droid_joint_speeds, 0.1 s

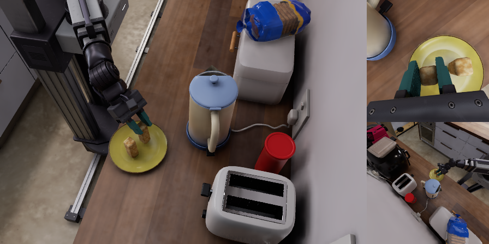R joints 59 16 16 25 -52 -37, 381 -436 100, 60 -36 -72, -51 -86 0, 28. Torso joints 662. Base. Camera 593 -875 878, -10 52 -85, 98 19 0

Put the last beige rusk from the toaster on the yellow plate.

[0.00, 0.000, 0.000, -0.01, -0.01, 0.01, 0.74, 0.009, 0.000, 0.000, 0.00]
